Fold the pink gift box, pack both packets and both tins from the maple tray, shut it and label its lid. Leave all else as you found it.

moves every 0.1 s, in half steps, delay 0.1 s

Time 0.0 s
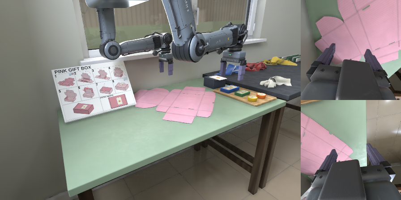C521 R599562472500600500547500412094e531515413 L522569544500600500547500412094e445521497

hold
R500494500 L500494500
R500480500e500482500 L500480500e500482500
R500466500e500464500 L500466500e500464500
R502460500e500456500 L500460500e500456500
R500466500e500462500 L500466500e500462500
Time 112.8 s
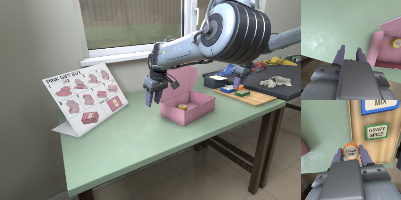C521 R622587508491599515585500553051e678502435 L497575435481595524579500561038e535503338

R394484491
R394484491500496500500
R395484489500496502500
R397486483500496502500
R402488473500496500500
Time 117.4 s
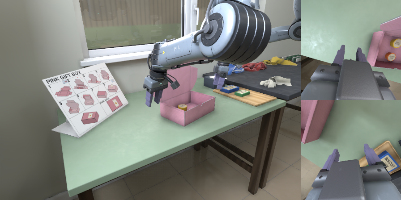C521 R600587516483599501507500600080e670505467 L497575435481595525579500561038e535503338

R577508577500464500500
R577508575500464500500
R577510575500464500500
R577510575500464500500
R577508575502464500500
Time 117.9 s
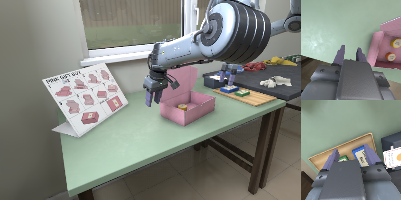C521 R624590539484598494469500595080e676494488 L497575435481595525579500561038e535502338

R571508571502466498500
R545506543500478498500
hold
R500502496
hold
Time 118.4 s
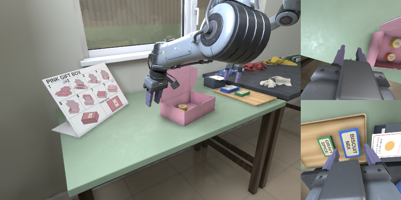C521 R636591551485599491450500587080e674490497 L497575435481595524579500561038e535503338

R500504502
R498528504500498500500
R496556504
R496560502
R498550502502500500497
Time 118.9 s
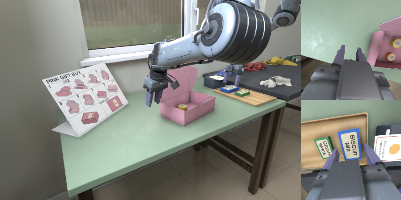C521 R635600551485599491450500586080e666491499 L497575435481595524579500561038e535503338

R502530502
R500512500
R500504500500500500497
hold
R500500500500500500497
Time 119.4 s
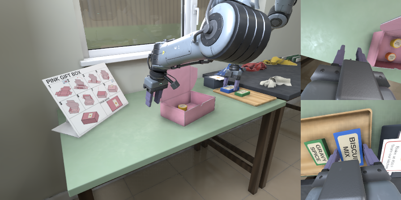C521 R635605551485599492450500586074e663492500 L497575435481595524579500561038e535503338

hold
R500498500500500500497
hold
R500500502500500500497
hold
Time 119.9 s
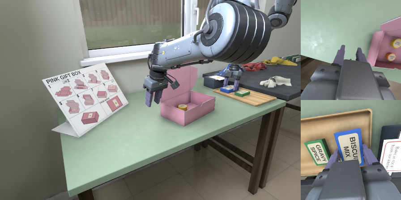C521 R635605551485599492450500586069e663492500 L497575435481595524579500561038e535503338

R500498500500500500497
hold
hold
R500500502
hold
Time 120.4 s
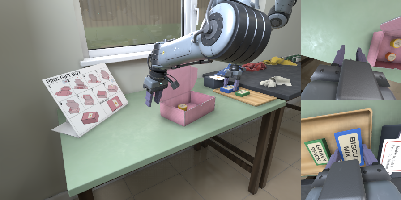C521 R635605551485599492450500586069e663492500 L497575435481595524579500561038e535503338

R496478498
R494440496e550498475
R483428481500506500500
R459446459500518500500
R436468438498528500500
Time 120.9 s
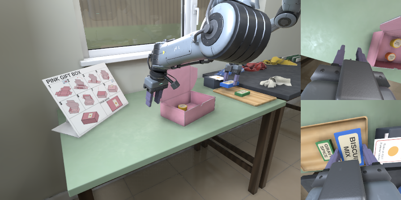C521 R631593547485599493455500589069e673493493 L497576435481595525579500561038e535502338

R427478429498532500500
R426480431500532502500
R426482431500530502500
R427482429500530500500e486532443
R427482429500530500500
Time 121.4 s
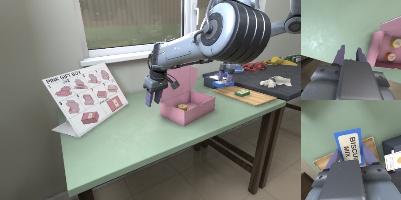C521 R611587528484599498483500599069e673500477 L497576435481595524579500561038e535503338

R427482429498530500500
R426482431498530500500
R424482431500530502500
R426484431500532502500
R426486433500532500500
